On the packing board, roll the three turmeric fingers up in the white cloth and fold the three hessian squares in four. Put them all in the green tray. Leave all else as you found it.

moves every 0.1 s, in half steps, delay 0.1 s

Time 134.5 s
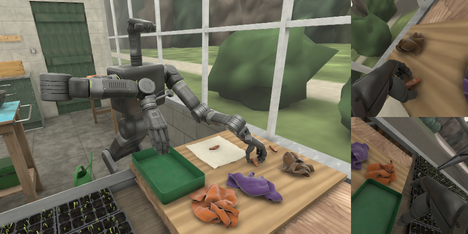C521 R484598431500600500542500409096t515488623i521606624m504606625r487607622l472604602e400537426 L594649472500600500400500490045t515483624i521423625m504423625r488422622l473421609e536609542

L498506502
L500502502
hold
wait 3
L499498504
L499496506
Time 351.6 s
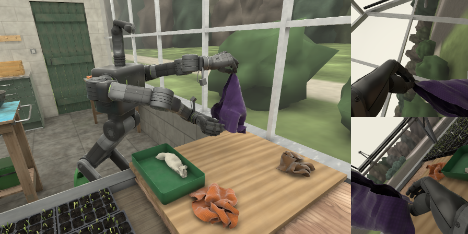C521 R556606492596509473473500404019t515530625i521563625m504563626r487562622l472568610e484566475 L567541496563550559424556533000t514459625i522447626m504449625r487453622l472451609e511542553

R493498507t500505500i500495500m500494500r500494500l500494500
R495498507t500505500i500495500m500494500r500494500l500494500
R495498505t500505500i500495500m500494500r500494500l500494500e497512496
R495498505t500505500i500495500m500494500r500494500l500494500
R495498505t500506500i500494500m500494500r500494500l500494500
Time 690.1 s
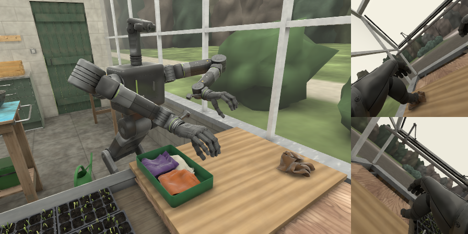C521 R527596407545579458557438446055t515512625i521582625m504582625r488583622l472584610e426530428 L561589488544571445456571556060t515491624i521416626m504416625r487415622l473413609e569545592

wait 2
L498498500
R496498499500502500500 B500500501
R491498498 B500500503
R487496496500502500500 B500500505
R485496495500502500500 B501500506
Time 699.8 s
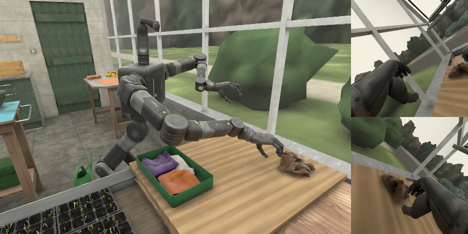C521 R610634462537592492591462483038t515521624i521573625m504574625r488575622l472577609e500583438 L586589548565571472436571529060t515491624i521416626m504416625r487415622l473413609e545545643

R528528499503498518500
R522536498503498514500
R518538497502500512500
R512528498502500508500
R508516498501500504500
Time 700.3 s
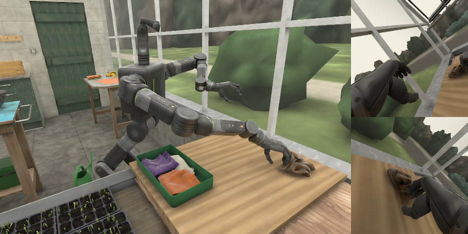C521 R617644462523597496596476484040t515519624i521574625m504574625r488575622l472577609e509582448 L586589548565571471436571529060t515491624i521416626m504416625r487415622l473413609e545545643

hold
R498500500
hold
hold
hold
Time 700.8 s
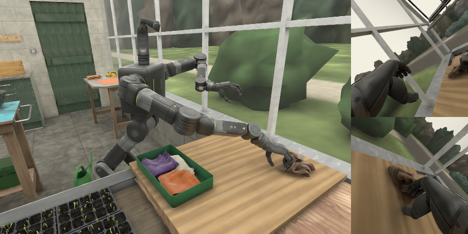C521 R618645461522597496596477484040t515519624i521574625m504574625r488575622l472577609e510583449 L586588548565571471436571529060t515491624i521416626m504416625r487415622l473413609e545545643

R498500500
R498502498
R498504498
R498504500
R498504500
R498504500
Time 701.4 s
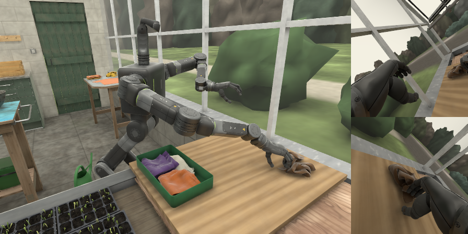C521 R618647461522597496596477484040t515519624i521574625m504574625r488575622l472577609e510583450 L586588548565571471436571529060t515491624i521416626m504416625r487415622l473413609e545545643

R498504498
R498502498
R496502501
R496504501
R498504500
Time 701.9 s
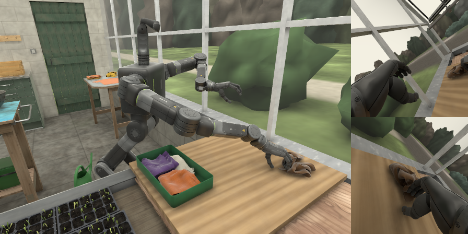C521 R618648461523597496596477484040t515520624i521574625m504574625r488575622l472577609e510584450 L586588548565571471436571529060t515491624i521416626m504416625r487415622l473413609e545545643

R498498500
hold
hold
hold
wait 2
R500498498t500502500i500498500m500497500r500497500l500498500
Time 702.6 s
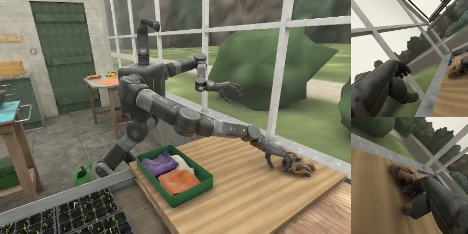C521 R618648462522597496596477484040t515519624i521574625m504574625r488575622l472577609e510584450 L586589548565571471436571529060t515491624i521416626m504416625r487415622l473413609e545545643

R502498498t500505500i500495500m500495500r500495500l500496500
R502500500m500495500r500495500l500495500
R502500500t500504500i500495500m500495500r500495500l500495500
R502500498t500504500i500495500m500495500r500495500l500495500
R502500498t500504500i500496500m500495500r500495500l500495500
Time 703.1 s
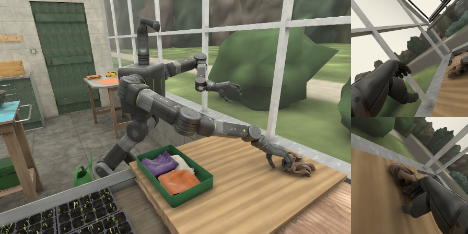C521 R619648461522597496596477484027t515525624i521567625m504567625r488567622l472570609e510584451 L586588548565571471436571529060t515491624i521416626m504416625r487415622l473413609e545545643

R502500500t500504500i500495500m500495500r500495500l500495500
R502500500t500504500i500495500m500495500r500495500l500494500
R504500499t500504500i500495500m500495500r500495500l500494500
Rt500504500i500495500m500495500r500495500l500494500
R502500500t500504500i500495500m500495500r500495500l501494500
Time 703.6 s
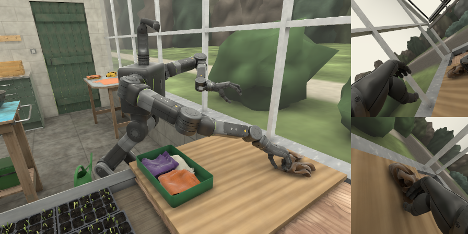C521 R620648461522597496596477484013t515531624i521560625m504559625r488560622l472561609e511584453 L586589548565571471436571529060t515491624i521416626m504416625r487415622l473413609e545545643

R502500498t500504500i500495500m500495500r500495500l501494500
R502500498t500505500i500495500m500495500r500495500l500494500
R502500500t499505500i500495500m500495500r500495500l500494500
R502500500t499505500i500494500m500495500r500494500l500494500
R502500500t500505500i500494499m500494500r500494500
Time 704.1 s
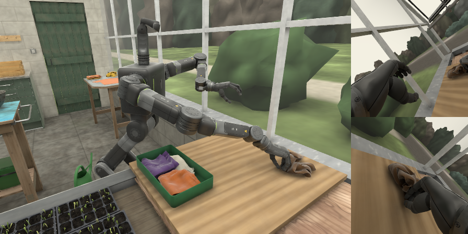C521 R621649461522597496596477484000t515538624i521552626m504551626r488551622l472551610e512584454 L586588548565571471436571529060t515491624i521416626m504416625r487415622l473413609e545545643

Rt500505500i500494499
Rt500505500
Rt500507500
Rt500508499
Rt501506498i500497499m500498499
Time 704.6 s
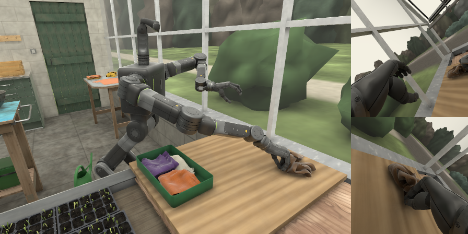C521 R621649461522597496596477484000t514540626i521549625m504548626r488547622l472549610e512584455 L586588548565571471436571529060t515491624i521416626m504416625r487415622l473413609e545545643

Rt501512496i499494498m501497498
Rt502515495i499492497m501496498
R498500498
Rm500496498
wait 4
R494488499500500498500
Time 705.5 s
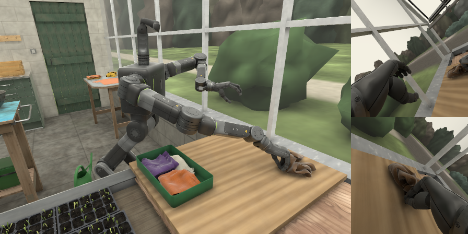C521 R621649461522597496596477484000t514542625i522549625m504547626r488547622l472549610e512584455 L586588548565571471436571529060t515491624i521416626m504416625r487415622l473413609e545545643

R490478500501500494500
R488470502500500492500
R486470501498500492500
R488472502498500492500
R488474502499500494500
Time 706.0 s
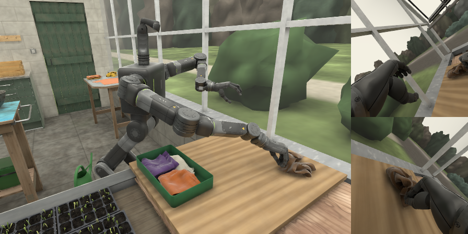C521 R619642461529596495594471484000t514542625i522549625m504547626r488547622l472549610e508584447 L586588548565571471436571529060t515491624i521416626m504416625r487415622l473413609e545545643

R492482502499500496500
Rt501501499i499501500m500503499r500504500l500504500
hold
hold
Rt501504499r500501500
